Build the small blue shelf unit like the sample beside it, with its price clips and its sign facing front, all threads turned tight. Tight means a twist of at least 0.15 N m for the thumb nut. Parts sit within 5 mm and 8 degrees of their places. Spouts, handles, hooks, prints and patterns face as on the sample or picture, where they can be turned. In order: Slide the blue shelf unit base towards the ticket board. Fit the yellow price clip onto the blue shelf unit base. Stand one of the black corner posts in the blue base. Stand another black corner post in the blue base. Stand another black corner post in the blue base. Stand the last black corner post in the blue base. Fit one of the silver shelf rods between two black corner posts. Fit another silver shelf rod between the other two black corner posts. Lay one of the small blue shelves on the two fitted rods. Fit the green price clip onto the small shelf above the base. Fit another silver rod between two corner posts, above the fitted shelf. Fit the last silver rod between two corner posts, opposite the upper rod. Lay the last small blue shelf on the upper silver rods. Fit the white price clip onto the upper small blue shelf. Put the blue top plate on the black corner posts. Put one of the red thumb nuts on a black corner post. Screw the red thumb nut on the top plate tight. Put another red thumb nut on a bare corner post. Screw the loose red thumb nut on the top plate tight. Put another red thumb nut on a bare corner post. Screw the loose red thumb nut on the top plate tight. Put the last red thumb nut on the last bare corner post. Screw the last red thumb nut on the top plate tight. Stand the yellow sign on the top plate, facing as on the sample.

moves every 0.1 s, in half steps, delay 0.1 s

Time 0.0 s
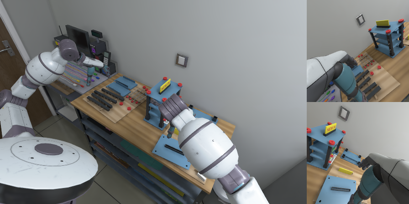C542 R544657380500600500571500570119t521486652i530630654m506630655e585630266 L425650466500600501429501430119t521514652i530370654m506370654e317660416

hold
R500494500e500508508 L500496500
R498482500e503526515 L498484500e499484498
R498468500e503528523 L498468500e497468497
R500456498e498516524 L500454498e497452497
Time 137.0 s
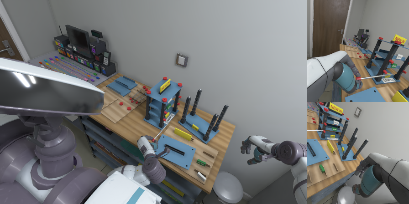C542 R627674353500600500504500600033t522531654i533584655m509584654e606604216 L514700392535564569581517443003t521460653i524431655m509444578e418724320

L569484574493512531500e568470621
L564492569494510525500e558468609
L556498559496506518500e546468589
L538500540498504510500e529476560
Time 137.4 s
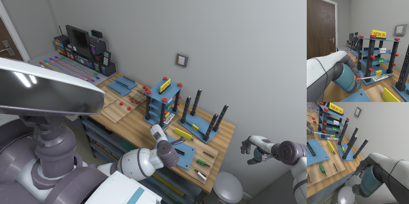C542 R628674353500600500504500600033t522531654i533584655m509584654e606604216 L528698408524574563571532437003t521460653i524431655m509444578e432718345

L517498516e510490527
hold
hold
hold
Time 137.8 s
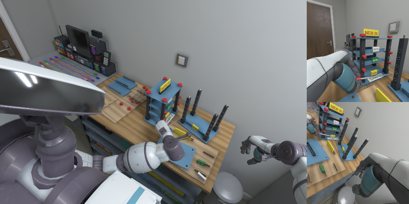C542 R628674353500600500504500600033t522531654i533584655m509584654e606604217 L533698413521576562568534435003t521460653i524431655m509444578e436715353

hold
hold
hold
hold
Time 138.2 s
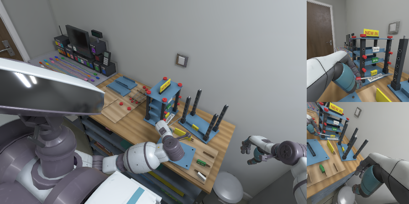C542 R628674353500600500504500600033t522531654i533584655m509584654e606604216 L533698413522575562568534435003t521460653i524431655m509444578e436715353

L505500505
L512502511
L517502514500500498500e510492517
L515502514e508488527
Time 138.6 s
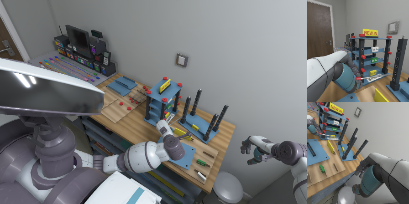C542 R627674353500600500504500600033t522531654i533584655m509584654e606604216 L534698414522575562568534435003t521460653i524431655m509444578e437715353

L513498513
L512498511
L507500506
hold
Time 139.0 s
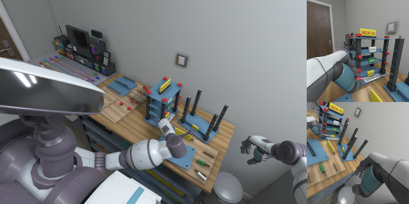C542 R628674353500600500504500600033t522531654i533584655m509584654e606604216 L537699417522575562568533435003t521460653i524431655m509444578e439713357

Lt504486496i502513495
L500500500
hold
hold
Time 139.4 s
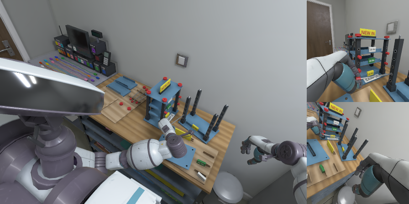C542 R628674353500600500504500600033t522531654i533584655m509584654e606604216 L537698417522575562568533435003t521460653i524430655m509444578e439713357

hold
L517500514e512486528
L534500531500498500500e525472549
L544500541e534466554
L544502541e533464553
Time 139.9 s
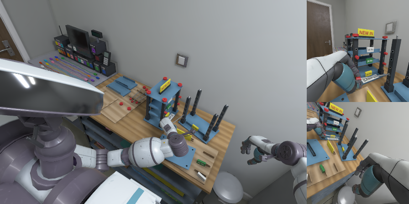C542 R627674353500600500504500600033t522531654i533584655m509584654e606604216 L541698420522575563569534436003t521460653i524430655m509444578e442710362

L544500539e531462553
L542496539500500500500e530458555
L539498536e529464542
R500500500 L533500533e525468533
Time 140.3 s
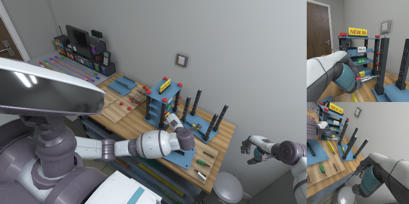C542 R628674353500600500504500600033t522531654i533584655m509584654e606604216 L550699429521575563569534436002t521460653i524430655m509444578e449702373

L522500520e514480520
hold
hold
L498498500
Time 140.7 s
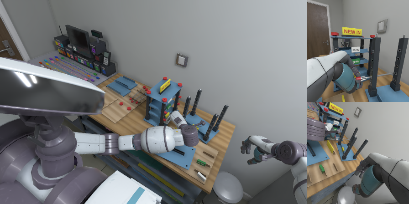C542 R628674353500600500504500600033t522531654i533584655m509584654e606604217 L555699433521575562569534436003t521460653i524430655m509444578e452697378

hold
hold
hold
L505498505497500503500e506490510
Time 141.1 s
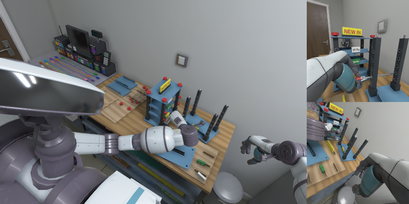C542 R628674353500600500504500600033t522531654i533584655m509584654e606604216 L555699433521575562569533436003t521460653i524430655m509444578e452697378

L512496511e512480519
L515494514497500503500e513476524
L511498513e511480521
L512498511498500501500e509482521
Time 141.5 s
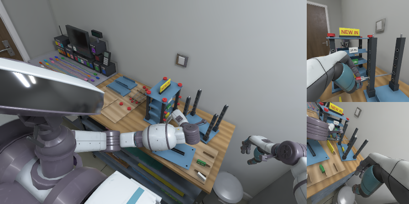C542 R628674353500600500504500600033t522531654i533584655m509584654e606604216 L557698435520577561568534435003t521460653i524430655m509444578e454694381

L510500509e506484518
L507498506
hold
hold
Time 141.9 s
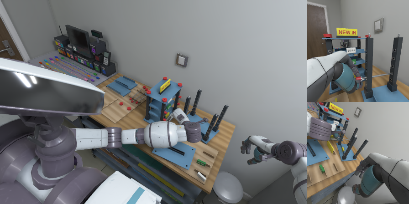C542 R628674353500600500504500600033t522531654i533584655m509584654e606604216 L559698437519577560568534435003t521460653i524430655m509444578e456691384

hold
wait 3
L506502508e504490507
L515502514e511482515
L518500519e514476518
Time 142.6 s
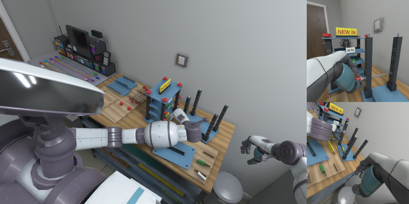C542 R628674353500600500504500600033t522531654i533584655m509584654e606604217 L560698438519577560568534435003t521460653i524430655m509444578e456690385

L517500516e513480515
L512498511e508486510
hold
hold
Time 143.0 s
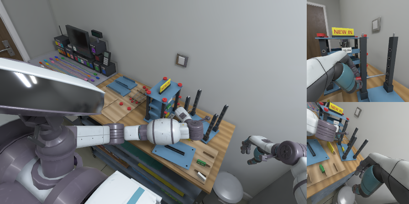C542 R628674353500600500504500600033t522531654i533584655m509584654e606604217 L563698441519577560568534435002t521460653i524430655m509444578e459686388

hold
Lt503489497i501510497
Lt501496499i500503499
Lt500501500i500499500
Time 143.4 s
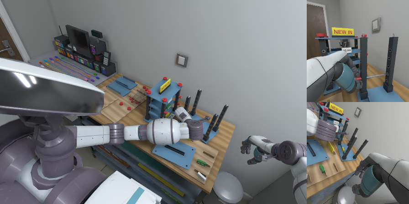C542 R628674353500600500504500600033t522531654i533584655m509584654e606604216 L563698441519577560568534435003t521460653i524430655m509444578e459686388

hold
Lt500501500
Lt500501500i500499500
Lt501503500i500497500
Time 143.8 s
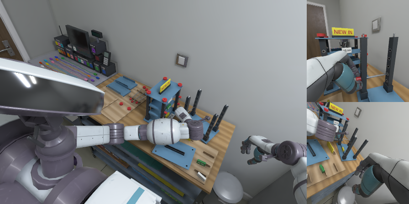C542 R628674353500600500504500600033t522531654i533584655m509584654e606604216 L563698441519577560568534435005t521462653i524428655m509444578e459686388

Lt501507500i499491499m500502503
Lt501507500i499490499m500501505
Lt500504500i499493500m499501510
Lm499500511
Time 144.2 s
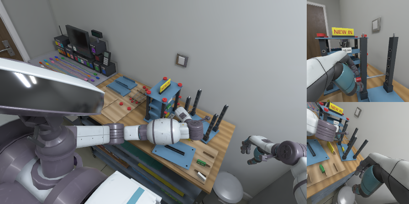C542 R628674353500600500504500600033t522531654i533584655m509584654e606604216 L563698441519577560568534435015t522469653i523420654m509446582e459686388

Lt500499500m500500507
Lt500498500m500501504
Lt500497500m500500502
hold
L497500495t500499500i500502500m500499502
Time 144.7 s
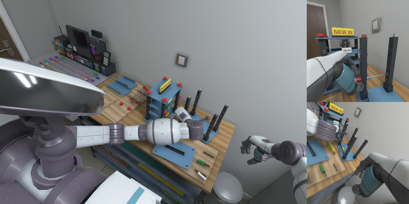C542 R628674353500600500504500600033t522531654i533584655m509584654e606604216 L563698441519577560568534435014t522467653i523418655m509447592e459686388

L479500476t500497500
L462498454500502500500t500493499i501508498m500500499e467546467
L454476435500508502500t499500500i500501500m500499500e463566442
L457452424499516506500t499500500i500501500m500499500e466564434
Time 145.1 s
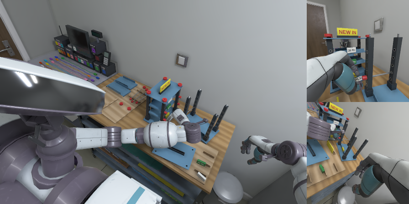C542 R628674353499600500504500600033t522531654i533584655m509584654e606604216 L557698434520578560567533434008t522462653i524423654m509446592e455690385

L465432422498522508500t501491498i501509498m500500498e474548444
L473426424496524507500t500501500i500498500m500500501e484534453
L476424426496524507500t500501501e493526459
L476422426498526508500e499522461
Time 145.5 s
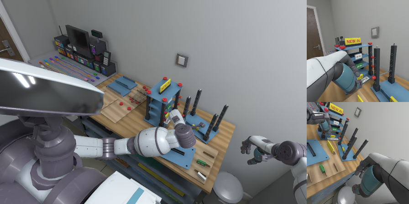C542 R628674353500600500504500600033t522531654i533584655m509584654e606604216 L550683417526580554554534423004t522460652i524425654m509445592e449701373

L473420432500530510500e498516475
L469418441502532511500e493506496
L466426461505534514500e484502506
L466436479509534514500e479508501
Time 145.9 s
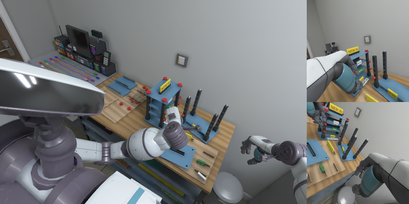C542 R628674353499600500504500600033t522531654i533584655m509584654e606604217 L545666403532582547532538413010t521463653i524420654m509445593e449704368

L467448498511534513500e468506515
L469456511514534512500
L470460524516534512500
L468468531516532512500
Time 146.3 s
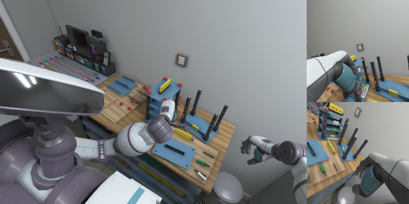C542 R628674353500600500504500600033t522531654i533584655m509584654e606604216 L538655403535581546506548412010t521463653i524420654m509445593e442705372

L468474540518532510500
L468476546518532510500e410480567
L469478550518532510500e404472567
L469480552518532510500e398468564
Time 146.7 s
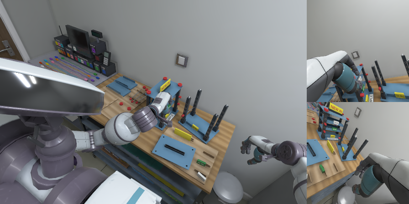C542 R628674353500600500504500600033t522531654i533584655m509584654e606604216 L531649412539579548481558421010t521463653i524420654m509445593e426701385

L469480552518532510500
L469478554520532513500
L466476556520530513500
L466480558520530513500e385440551
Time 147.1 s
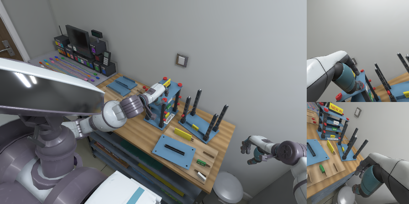C542 R628674353500600500504500600033t522531654i533584655m509584654e606604216 L525644423543575550458565437010t521463653i524420654m509445593e405693399

L466480558520530513500e384430548
L465478560520530513500e386422545
L465478560520530513500
L465476561520530513500
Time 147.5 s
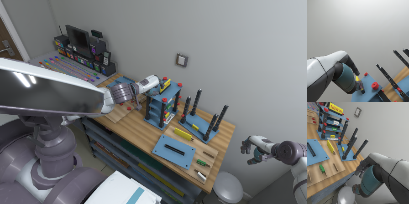C542 R628674353500600500504500600033t522531654i533584655m509584654e606604216 L518639435546572552439568459010t521463653i524420654m509445593e382679409

L465478561519528515500
L465482561519528515500
L465492561519530517500
L465502561516530518500
